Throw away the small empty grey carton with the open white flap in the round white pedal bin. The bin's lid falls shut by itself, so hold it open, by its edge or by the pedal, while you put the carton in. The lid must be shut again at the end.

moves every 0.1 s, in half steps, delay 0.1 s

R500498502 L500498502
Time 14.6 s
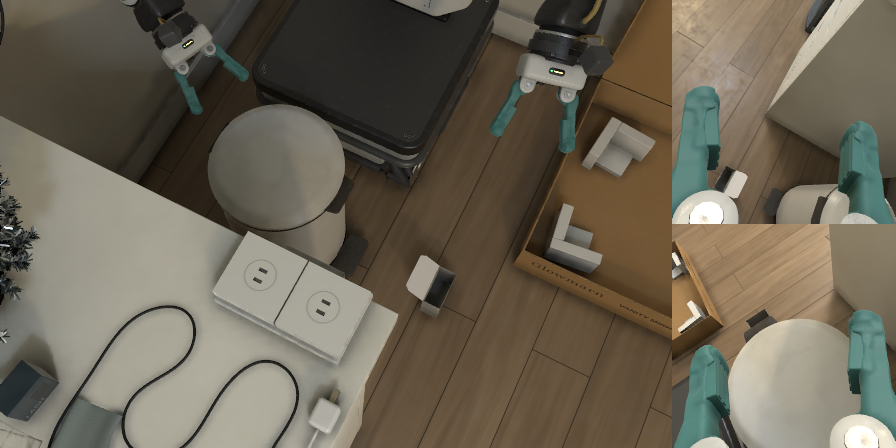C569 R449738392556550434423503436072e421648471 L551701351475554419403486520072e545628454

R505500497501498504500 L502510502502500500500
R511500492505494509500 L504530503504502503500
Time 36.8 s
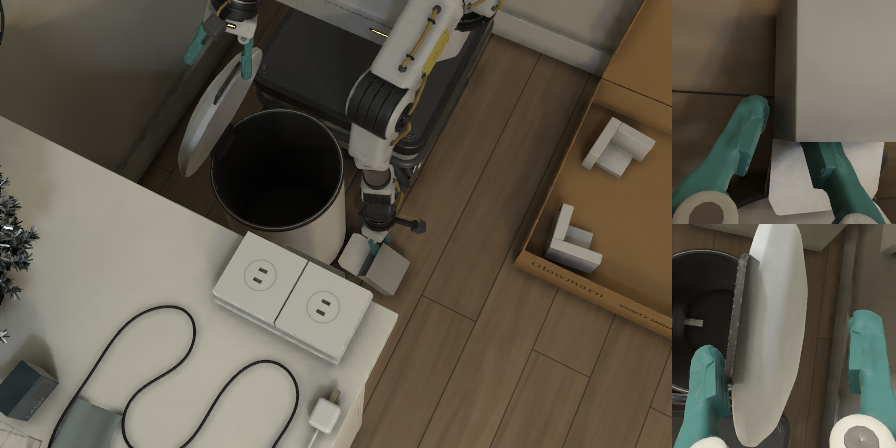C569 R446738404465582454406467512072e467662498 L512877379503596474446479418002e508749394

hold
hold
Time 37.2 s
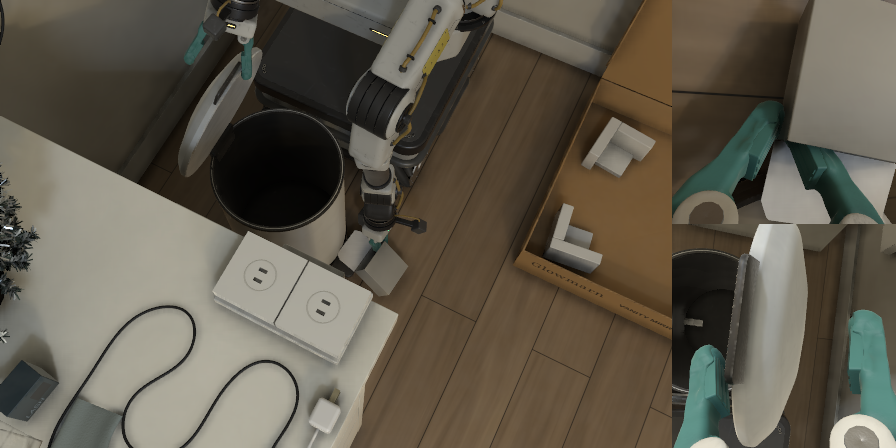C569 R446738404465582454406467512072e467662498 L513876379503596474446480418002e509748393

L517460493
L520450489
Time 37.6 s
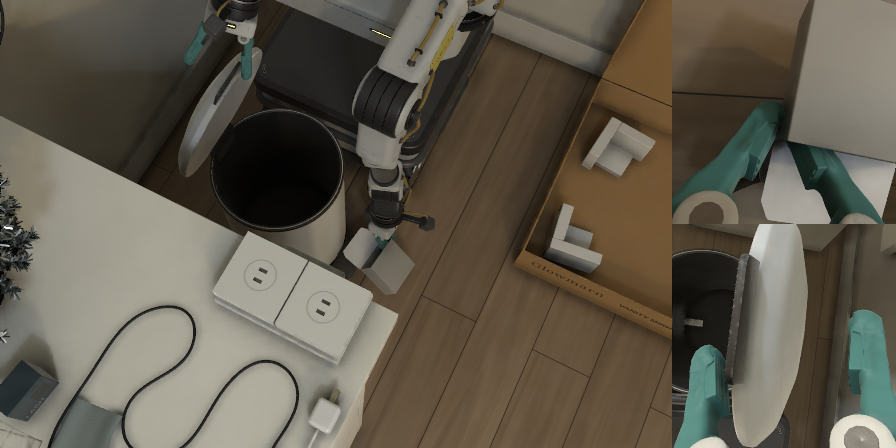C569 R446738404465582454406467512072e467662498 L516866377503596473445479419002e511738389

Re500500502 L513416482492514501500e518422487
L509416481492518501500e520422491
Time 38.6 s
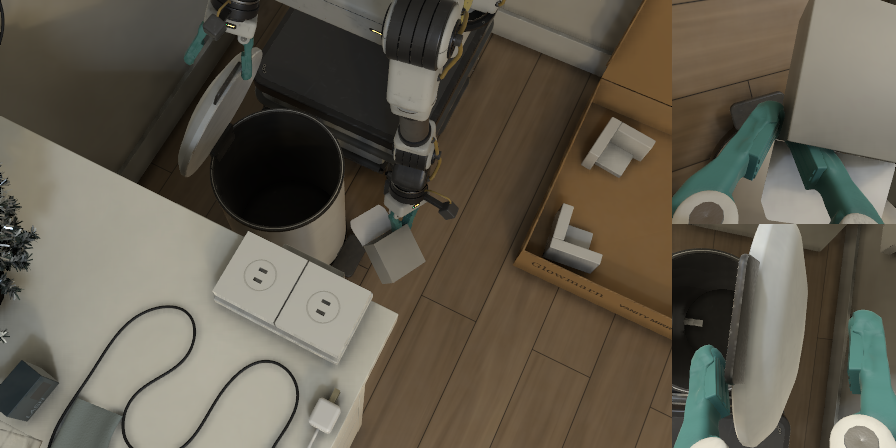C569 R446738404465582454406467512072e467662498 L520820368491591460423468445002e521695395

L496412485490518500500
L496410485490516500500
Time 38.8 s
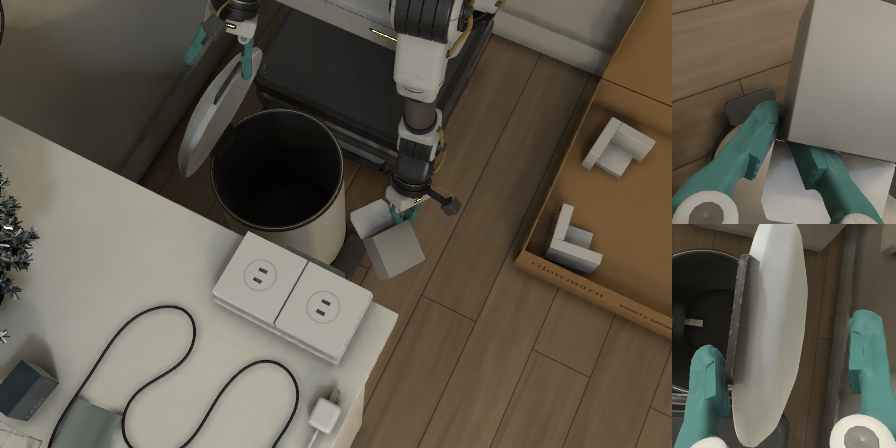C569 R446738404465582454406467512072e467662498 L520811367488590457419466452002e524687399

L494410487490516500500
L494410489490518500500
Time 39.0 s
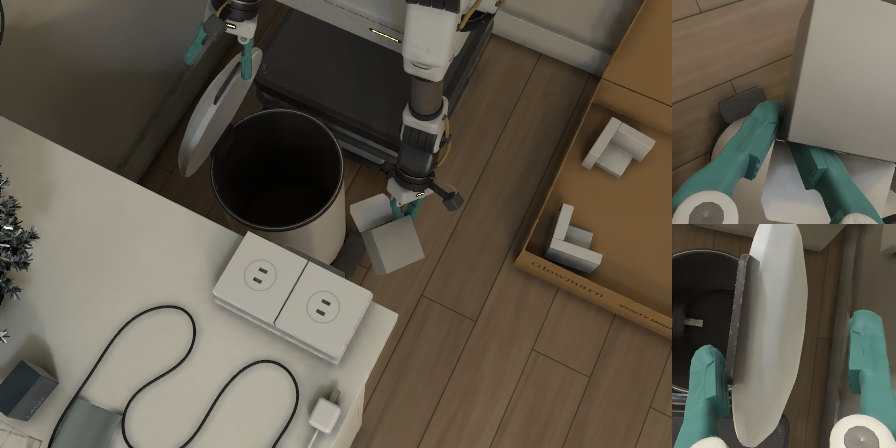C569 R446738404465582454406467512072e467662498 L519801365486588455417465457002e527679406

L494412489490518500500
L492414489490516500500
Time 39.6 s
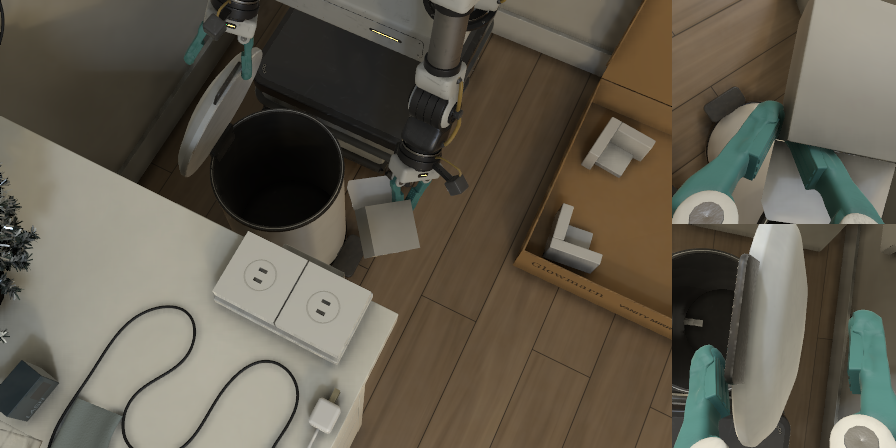C569 R446738404465582454406467512072e467662498 L518781362480584450412462472002e536667422

L500496500
hold
L496498501500502500500
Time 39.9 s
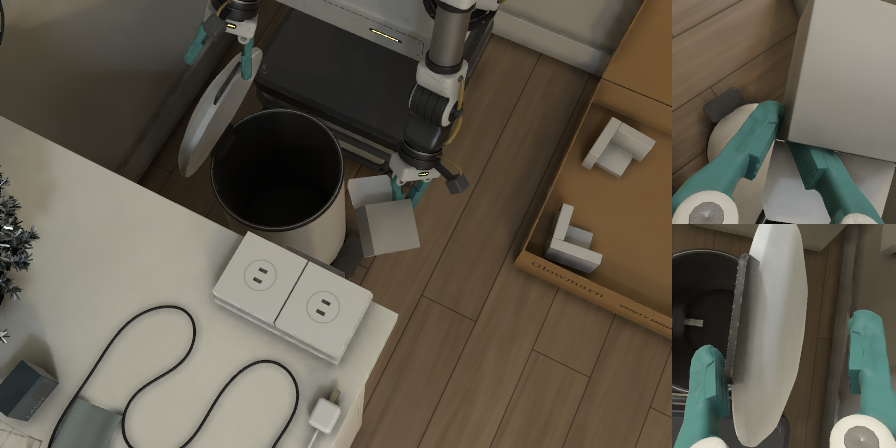C569 R446738404465582454406467512072e467662498 L518780362479584450412462472002e537667423

L482498513504506501500
L463498528510512502500
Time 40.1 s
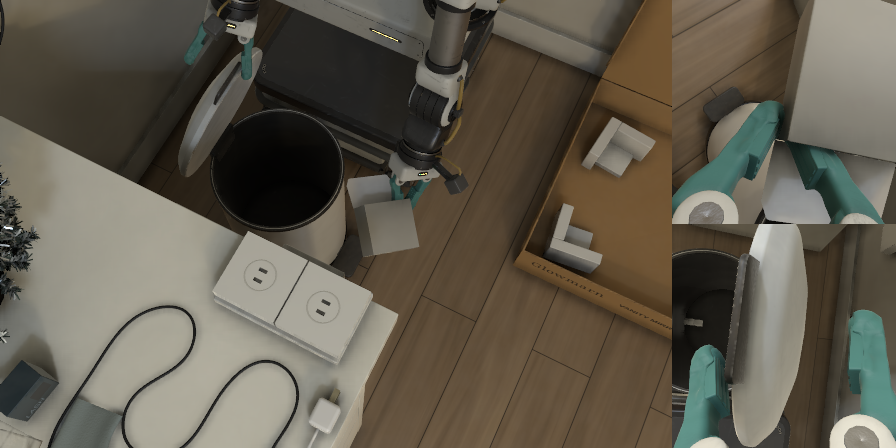C569 R446738404465582454406467512072e467662498 L516780363478585451411462474002e537667423

L440498547516518501500
L419498562519524497500
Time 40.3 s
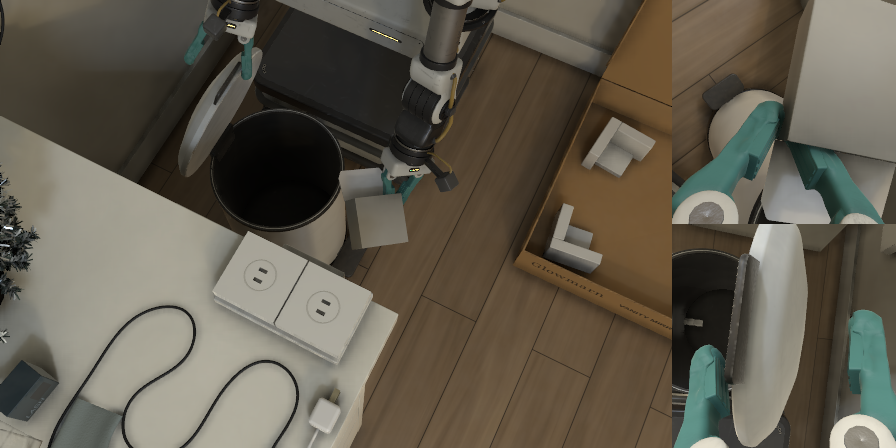C569 R446738404465582454406467512072e467662498 L510780368475587457410463477002e537666424

L410498566520526491500
L408500568520526487500
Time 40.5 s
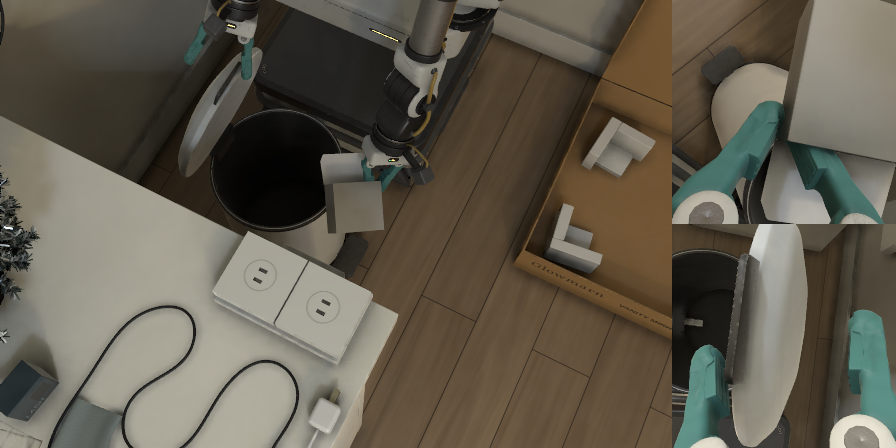C569 R446738404465582454406467512072e467662498 L501780375475590466407468483002e537666426

L408506568519524483500
L412518569517524481500e452514484
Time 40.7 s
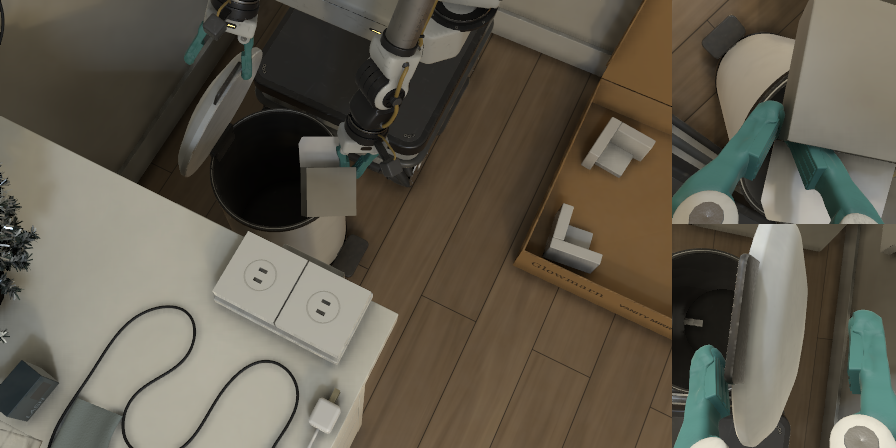C569 R446738404465582454406467512072e467662498 L492780382478594474404475490002e534666425

L419538564516522478500
L429558551511518480500
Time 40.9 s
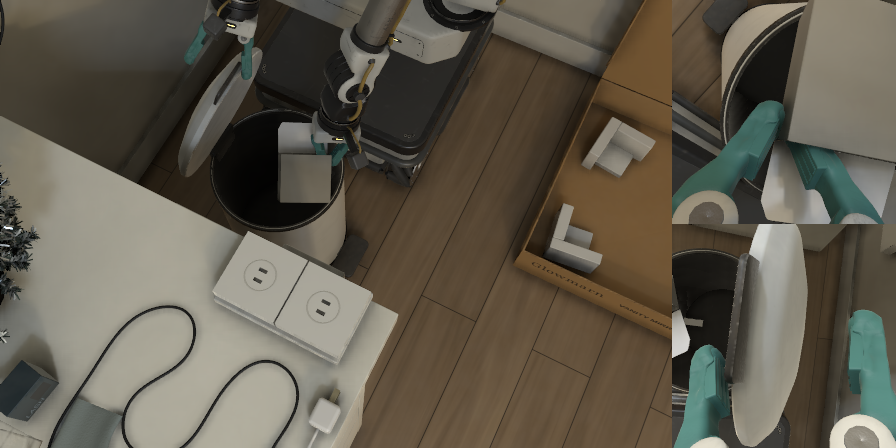C569 R446738404465582454406467512072e467662498 L482784388484597482401483497002e527669422

L444580531508514479500
L461594516504510478500
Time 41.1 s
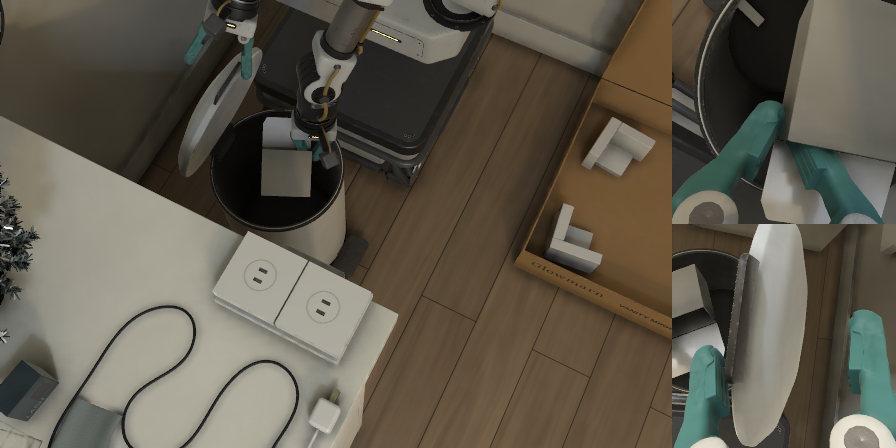C569 R446738404465582454406467512072e467662498 L476792392491599485400491502002e518674418

L477602504502508478500
L486606498500506478500
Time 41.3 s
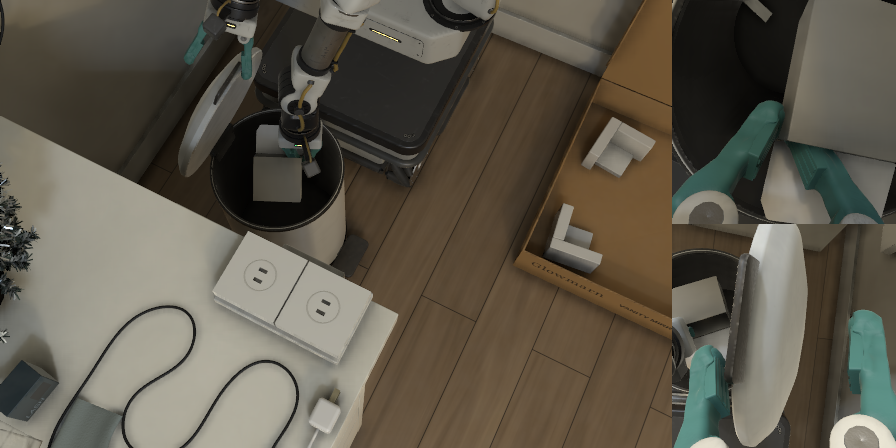C569 R446738404465582454406467512072e467662498 L473803393499599487400500505002e508683414

L492608497498506477500
L496606497495504479500
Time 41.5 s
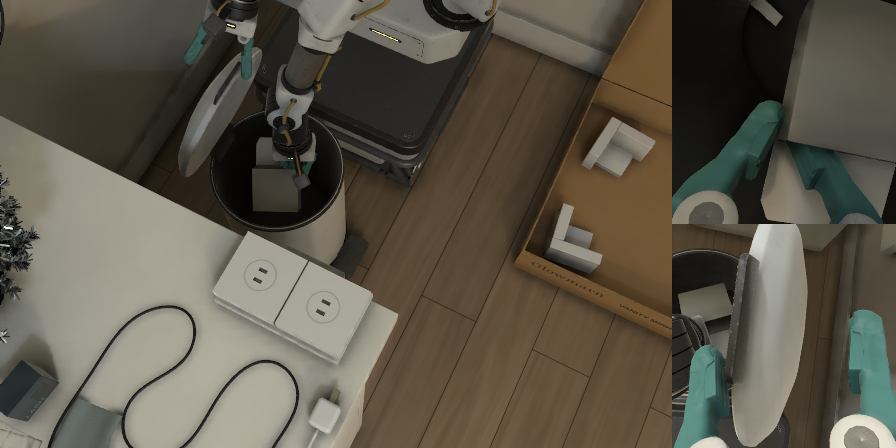C569 R446738404465582454406467512072e467662498 L472812393506599487400507506002e503688412

L496608499495502483500
L496606499496502487500
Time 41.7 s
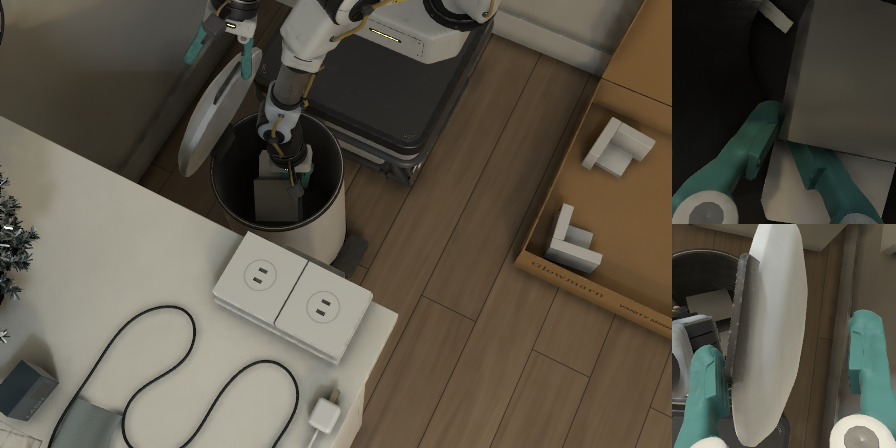C569 R446738404465582454406467512072e467662498 L472827392515598485402516508002e493704411

L498606500
L500602500
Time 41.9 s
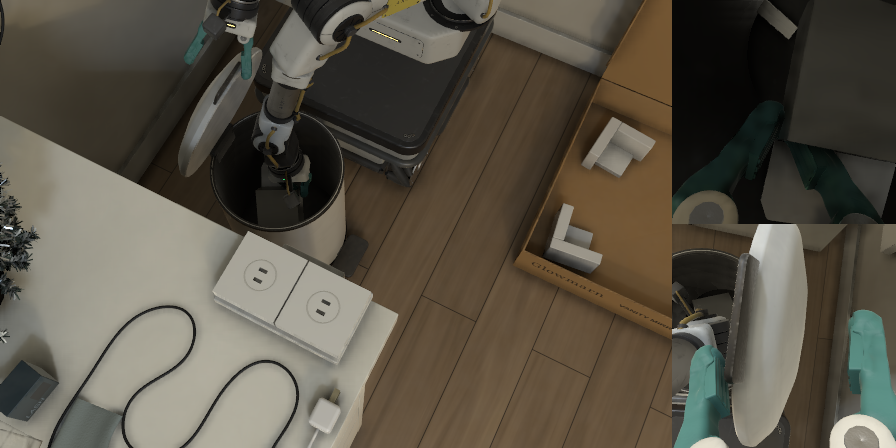C569 R446738404465582454406467512072e467662498 L471839393518597485402520508002e489715411

L500588500499500504500
L500572500501502504500
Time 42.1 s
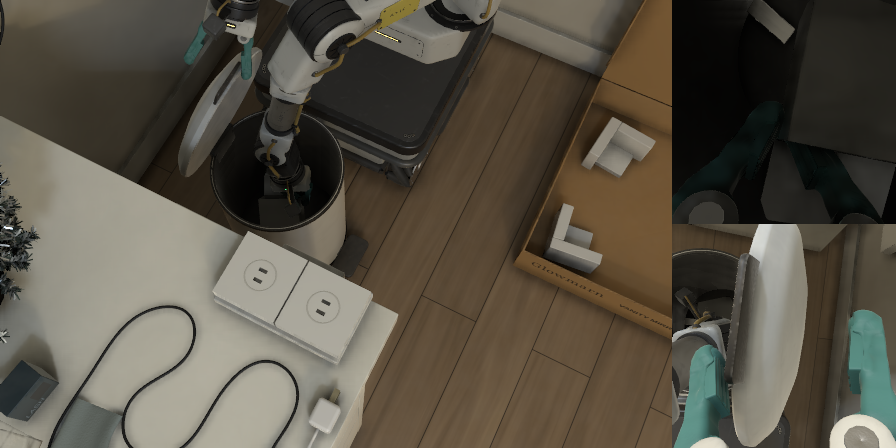C569 R446738404465582454406467512072e467662498 L471849393518597485402519508002e487725411

L500554500501502506500
L500542500
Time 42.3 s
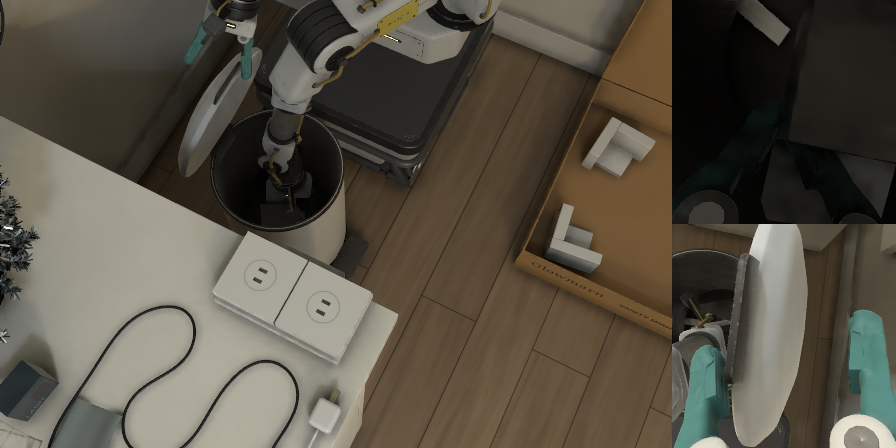C569 R446738404465582454406467512072e467662498 L471855393516598485402518509002e487731411

L500522500
hold
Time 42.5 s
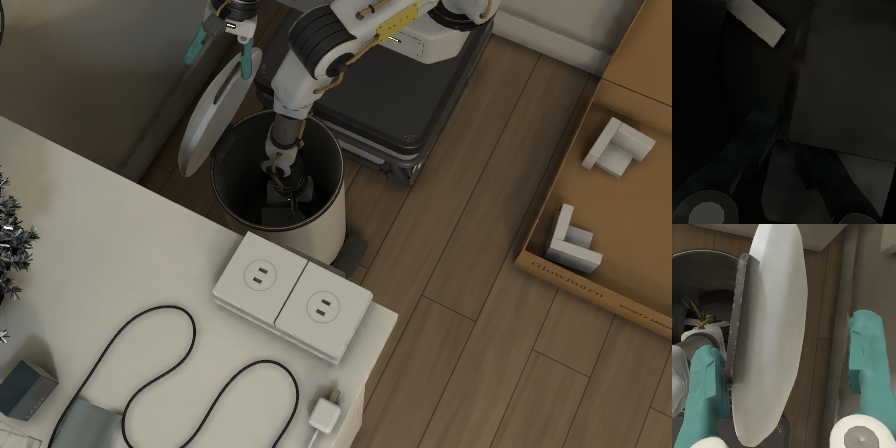C569 R446738404465582454406467512072e467662498 L471858393516598485402517509002e487734411

hold
L500498498500498500540
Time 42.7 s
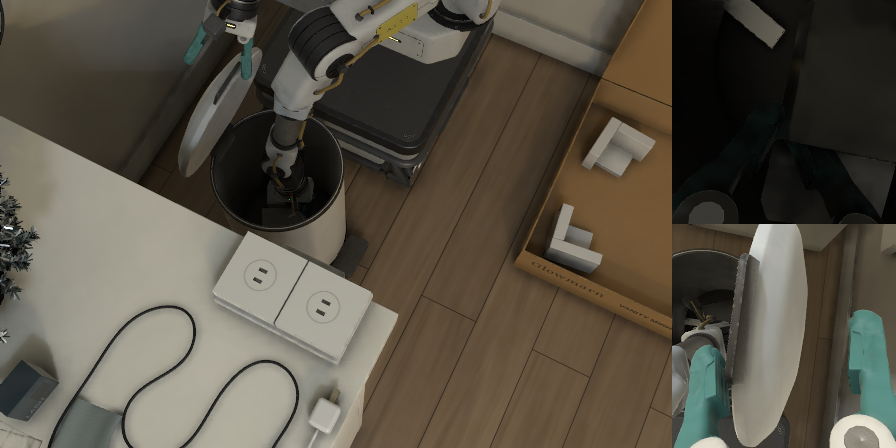C569 R446738404465582454406467512072e467662498 L471858393515598485402517509002e487734411

L500498500500498500540
L500498500500500500540
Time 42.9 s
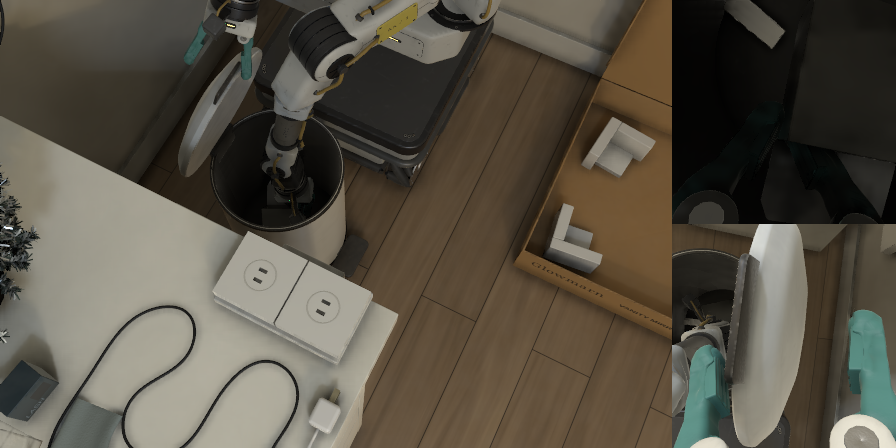C569 R446738404465582454406467512072e467662498 L471858393516598485402517509008e487734411

L500498500500500500540
L500498500500500500540
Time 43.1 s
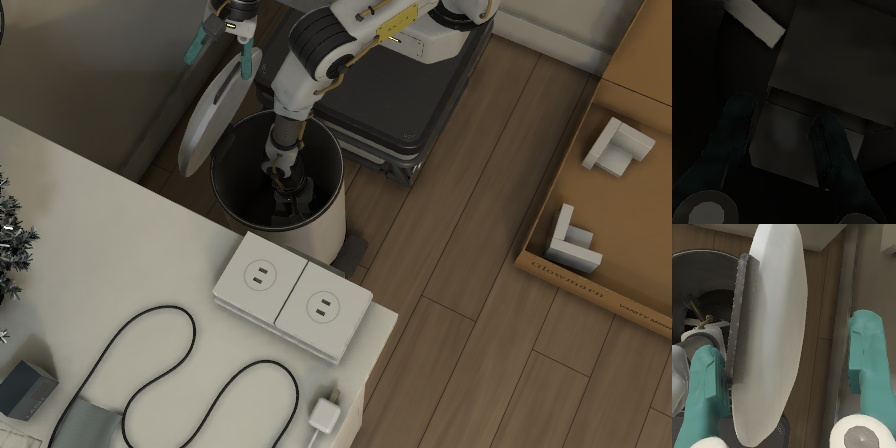C569 R446738404465582454406467512072e467662498 L471858393516598485402517509048e487734411

hold
hold
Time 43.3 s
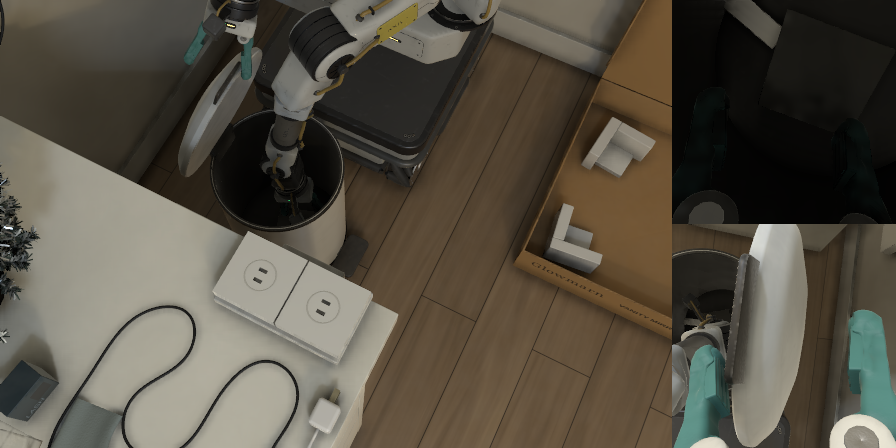C569 R446738404465582454406467512072e467662498 L471858393516598485402517509072e487734411

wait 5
L500496500500500502500
L495478503502500502500
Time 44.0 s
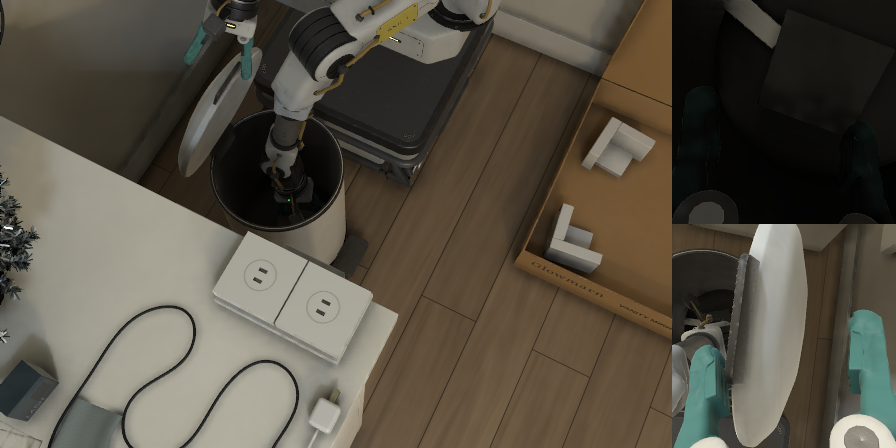C569 R446738404465582454406467512072e467662498 L471858393516598485402517509072e487733411

L489454504503502505500
L485426506503502507500
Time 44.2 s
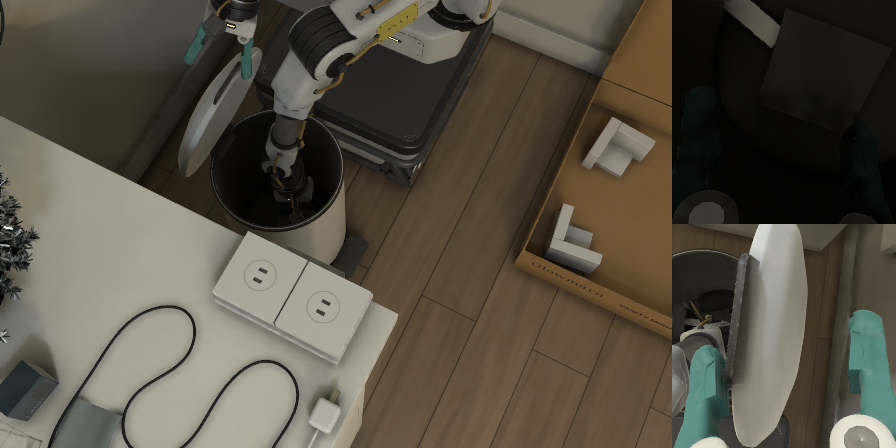C569 R446738404465582454406467512072e467662498 L471855393514598486402516509072e488729411

L483406505503502509500
L486396502502502511500
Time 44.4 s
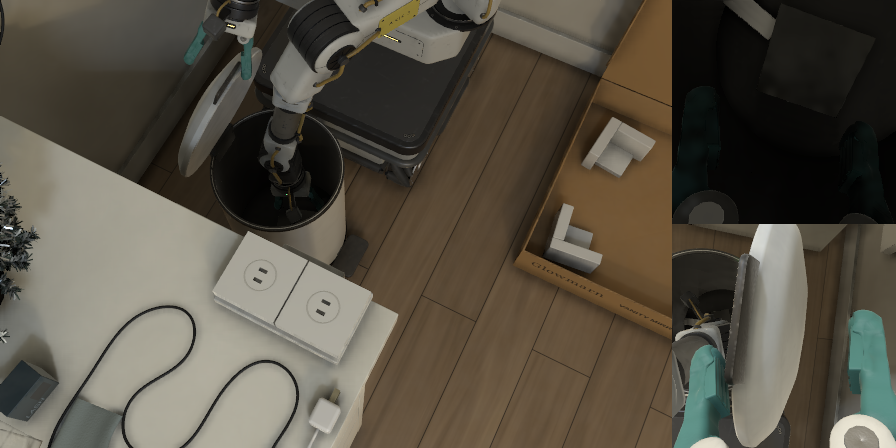C569 R446738404465582454406467512072e467662498 L469846394511598487401513510072e488719411

L490394496502502511500
L498392488498502510500
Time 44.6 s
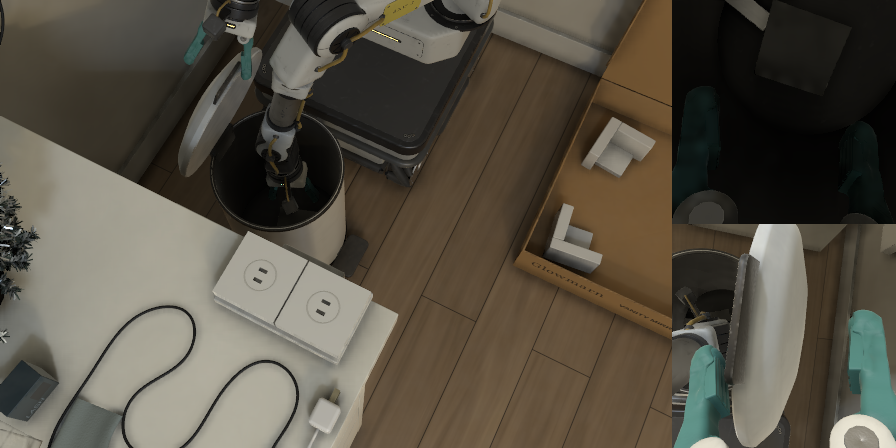C569 R446738404465582454406467512072e467662498 L467835394507599487401508511072e492708410

L503392480496500512500
L506394477494500513500
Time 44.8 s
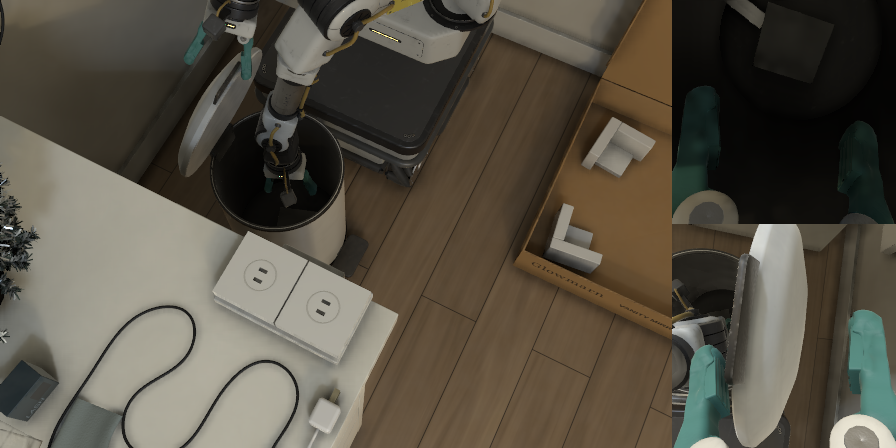C569 R446738404465582454406467512072e467662498 L467824392503599486401504512072e496698411

L511396471492500513500
L520400463488498512500
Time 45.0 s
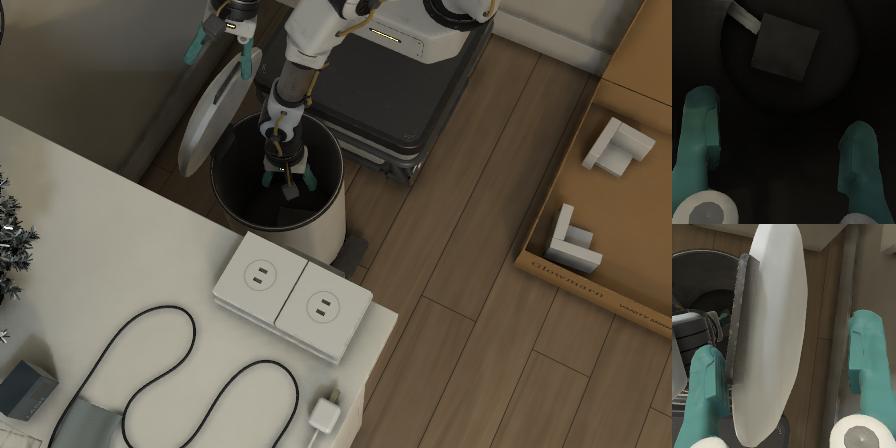C569 R446738404465582454406467512072e467662498 L468813389497599483401499512072e502689413

L530406456486498510500
L547420449486498510500
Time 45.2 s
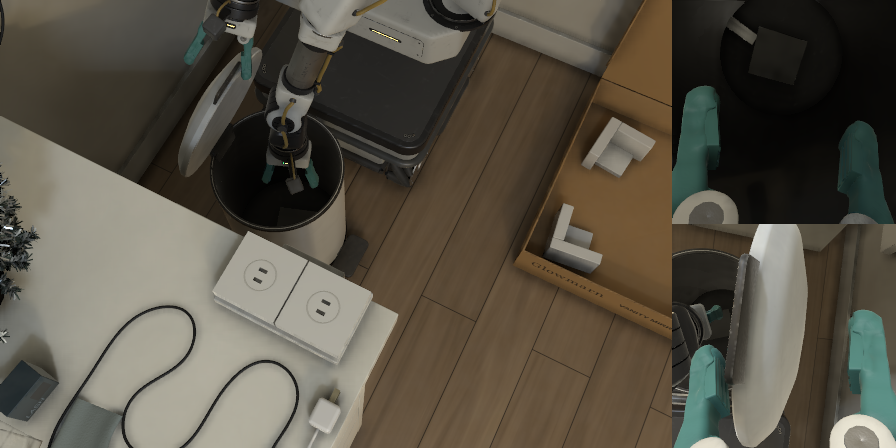C569 R446738404465582454406467512072e467662498 L470802385493597479401495511072e509681416

L562436441488496510500
L575456437489494508500
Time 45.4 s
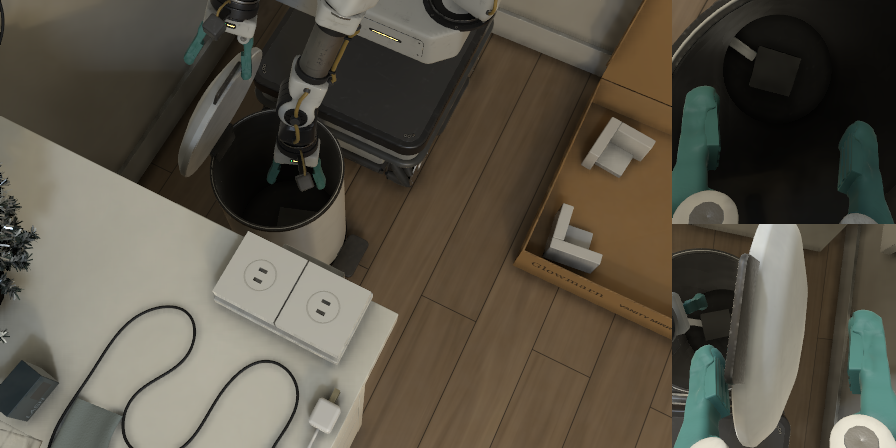C569 R446738404465582454406467512072e467662498 L476794380490596474401492511072e515676417

L583470437489494508500
L589478440490494509500
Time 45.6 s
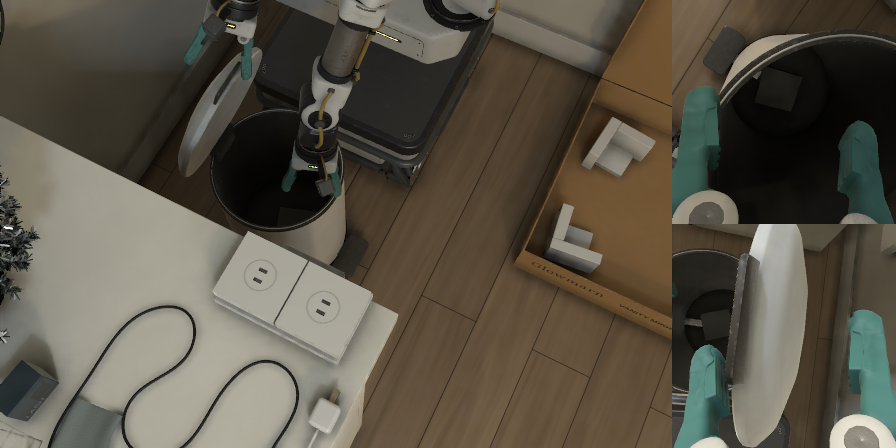C569 R446738404465582454406467512072e467662498 L484790373487594470401489509072e520674418

L591480440491494507500
L589482442489494506500
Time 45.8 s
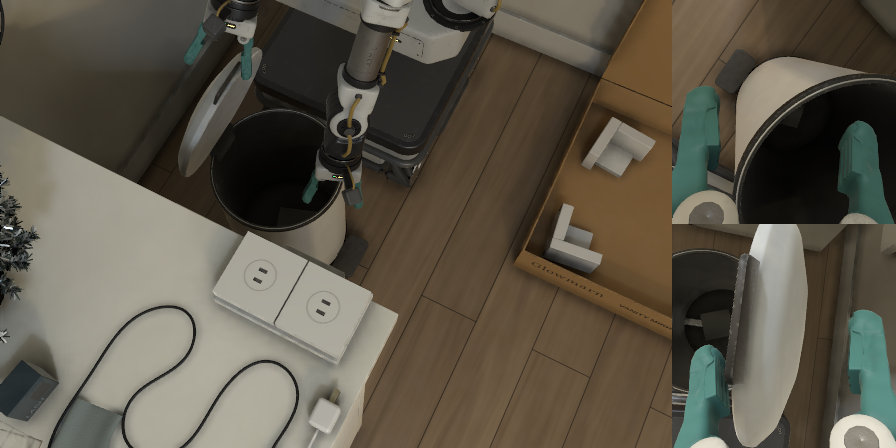C569 R446738404465582454406467512072e467662498 L494788366485593466401486507072e525672417

L591484442487492508500
L592482444487492508500e528496492
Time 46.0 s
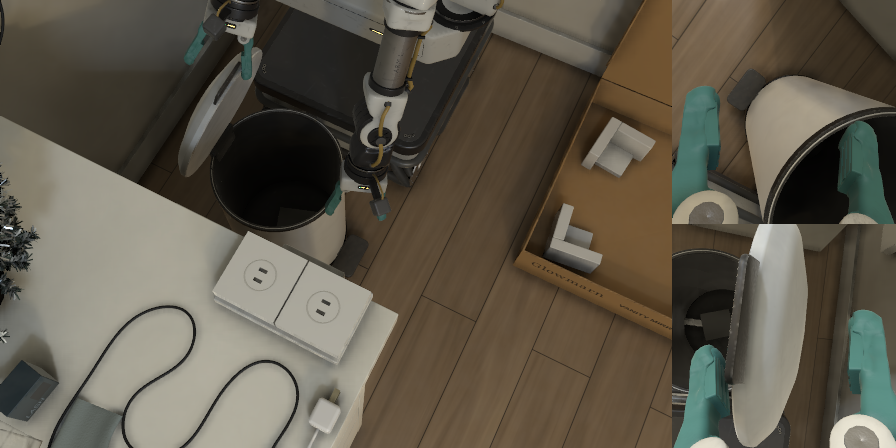C569 R446738404465582454406467512072e467662498 L503787360483591462401484505072e527672416

L592480444485494506500e534498489
L594482449485494506500e531502487
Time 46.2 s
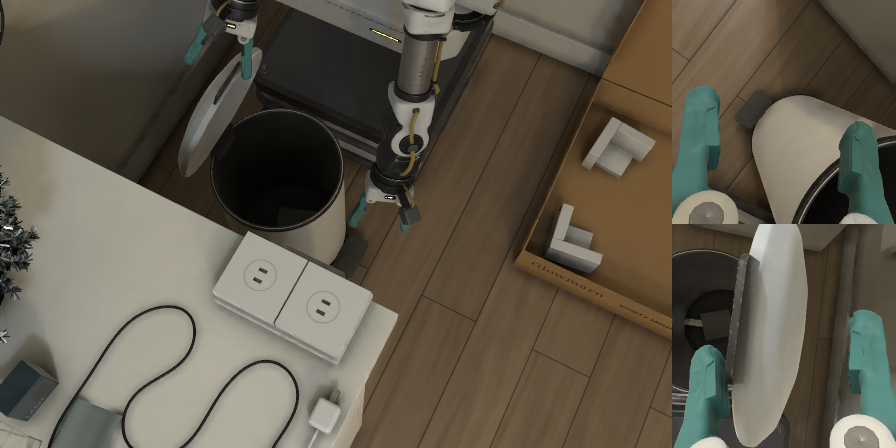C569 R446738404465582454406467512072e467662498 L513785354482589457402481504072e531671415

L591484454485494506500
L575486462487494504500
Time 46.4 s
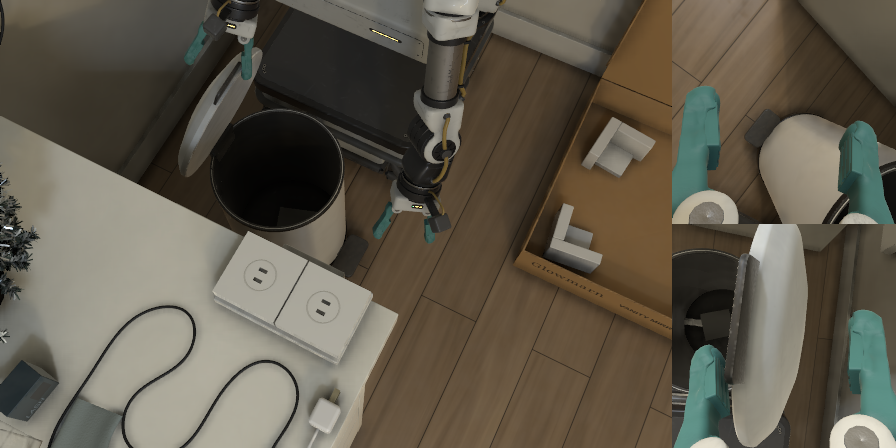C569 R446738404465582454406467512072e467662498 L523783349481586452402479503072e534672413

L555490473489496502500
L529494486
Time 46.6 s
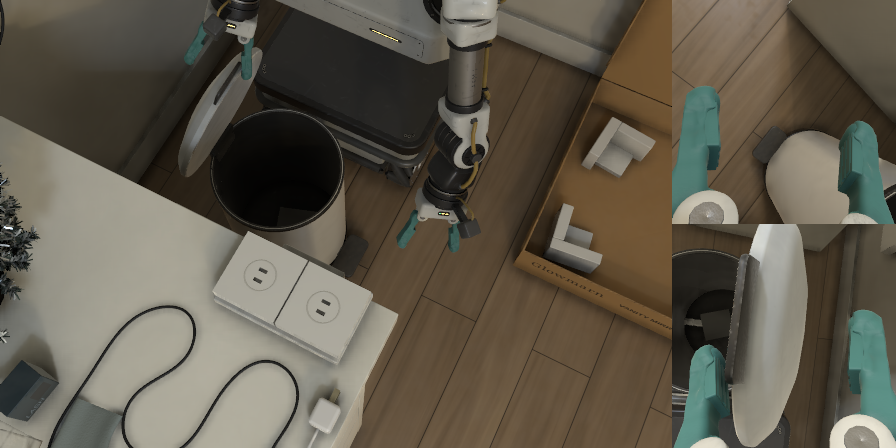C569 R446738404465582454406467512072e467662498 L530782345480583448402478502072e535672412

hold
hold
